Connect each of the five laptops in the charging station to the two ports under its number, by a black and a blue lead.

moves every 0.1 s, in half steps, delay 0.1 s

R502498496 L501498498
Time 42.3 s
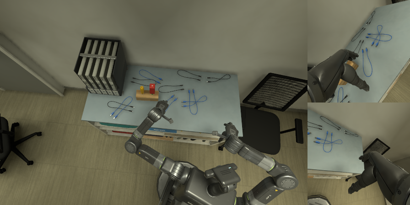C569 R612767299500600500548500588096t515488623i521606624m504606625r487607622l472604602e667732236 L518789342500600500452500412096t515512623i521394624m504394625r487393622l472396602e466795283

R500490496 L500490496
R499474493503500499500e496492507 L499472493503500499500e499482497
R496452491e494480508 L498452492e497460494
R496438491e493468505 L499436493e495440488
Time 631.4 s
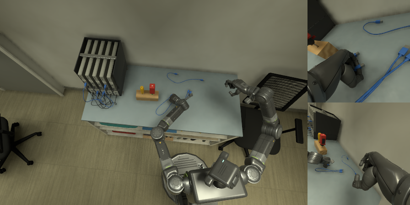C569 R623750368467593513452471583018t517524606i517570608m506543574r490541566l479539559e691766303 L549841385515598514567500426000t518465606i519443607m506456568r490460561l479460555e507790298

L501400507514510482500t500497499i501505497m500500497l500500498
L504384514521518473500m500500497r500499497l500500498e452468488
L503372520526522464500m500500497l500499498e446470482
L505368521530524461500t500496499i501506496m500499498e449476482
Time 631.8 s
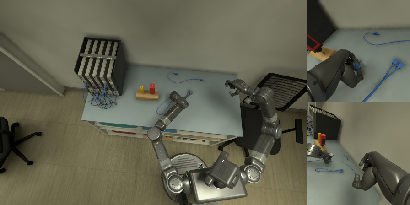C569 R622750367467593513452471583018t517524606i517570608m506543574r490541566l479539559e691766303 L551818388533592523559499419000t518465606i520443607m506456564r490459558l479460552e498784296

L507370522530524461500t500494499i500508496r499499499e459484483
L507370522530526461500t500496499i500506496r499499499l500499499e469486486
L507368522531526460500e476486490
L505370521531524460500t500494497i501507495r500499499
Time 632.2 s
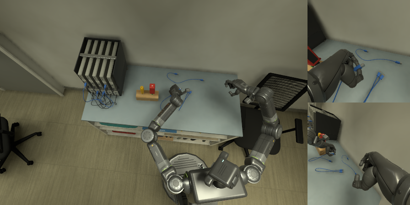C569 R622750367467593513452471583018t517524606i517570608m506543574r490541566l479539559e691766303 L553793393559575532545503411001t518466607i519443607m506455563r490458557l478459551e492781293

L504372518531524460500t501493497i502508495
L501374514531524460500t501491496i502509494
L498376508531526460500t501490496i502511494
L494376503532526458500t501489495i502512493
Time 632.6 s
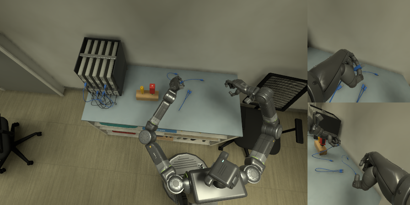C569 R622750367467593513452471583018t517524606i517570608m506543574r490541566l479539559e691766303 L555771396578553533533509406001t518465606i519444607m506455563r490458556l478458551e490780293

L492378498533526456500t501488494i503512492
L486380492533526456500
L484384487533526456500
L482384483533528456500
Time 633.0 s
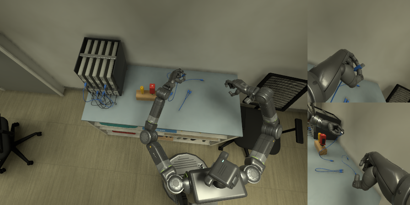C569 R622750367467593513452471583018t517524606i517570608m506543574r490541566l479539559e691766303 L554747396594523526521521405001t518466607i519444607m506455563r490457556l478458551e494782295

L486390484530524461500
L489396487522518471500
L494406490514512482500
L497412494507506490500e520442513
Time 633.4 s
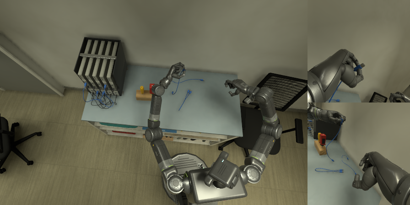C569 R622750368467593513452471583018t517524606i517570608m506543574r490541566l479539559e691766303 L551726393599497513514534407001t518466607i519444607m506455563r490457556l478458551e503778299

L498418495e513436509
L500420496t500492497i502509494r500499499e512432507
L504424493t499496499i501506496m500499499
L513432489
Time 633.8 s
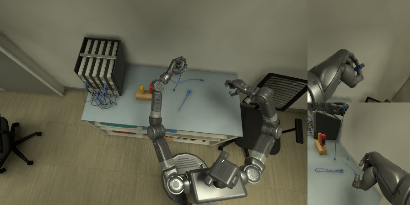C569 R622750367467593513452471583018t517524606i517570608m506543574r490541566l479539559e691766303 L551708393599494511513535407001t518466607i519444607m506455563r490457556l478458551e505766300

L526450482
L540472476t500495498
L547490471t501494497i502507495
L549498467t501492497i502508494m500501501
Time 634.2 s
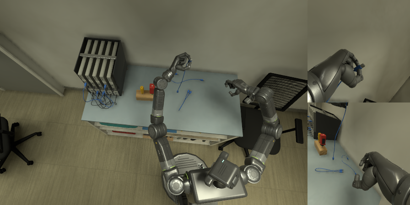C569 R623750367467593513452471583018t517524606i517570608m506543574r490541566l479539559e691766303 L557702390599494512513535407002t517466607i519444607m506454562r490457555l478458551e506764300

R496504495505494498500 L556500464t501491496i502509493
R489514492517486493500 L566498458t500495498i500506496
R482530488531474489500 L578498451i501506496
R477542483542466484500 L590496446e490498497
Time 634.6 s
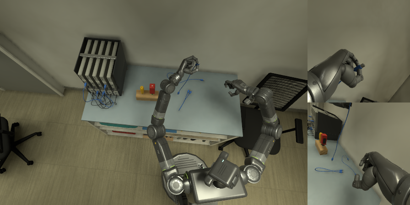C569 R621752367469593518447467578018t517524606i517570608m506543574r490541566l479539559e693769302 L569702383599494512513535407001t517466607i519444607m506455563r490457555l478458551e504767300

R475552482551458482500 L594496443t500494498i501507496
R474556481555454482500 L587496447t501492497i502508495
R473556483555454482500 L575498454t501491496i502509494
R471558482555454482500 L562498461t501490495i502510493
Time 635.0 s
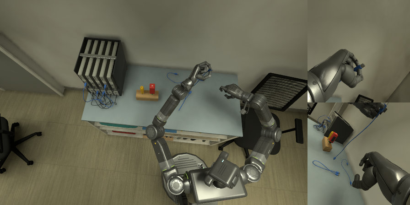C569 R616763365471586542422453542018t517524606i517570608m506543574r490541566l479539559e698780297 L588702373599494512513536407001t518466607i520444607m506455563r490457555l478458551e503765300

R471558482554454479500 L552498467t500491496
R472560480554452479500 L548498469t500495498i501506496m500499499
R474558481554454479500 L544498473
R476560485555454482500 L533496477
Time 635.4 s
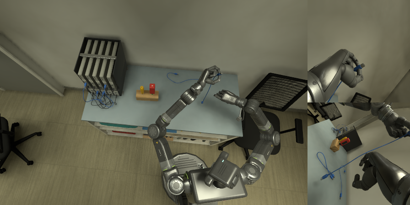C569 R612773363467573559411455505018t517524606i517570608m506543574r490541566l479539559e700789292 L597702368599494512513535407002t517466607i519444607m506455562r490457555l478458551e507766301

R474558486556454480500 L520498484
R474560486556452480500 L507498490
R474558486554454479500
R475560487554454479500
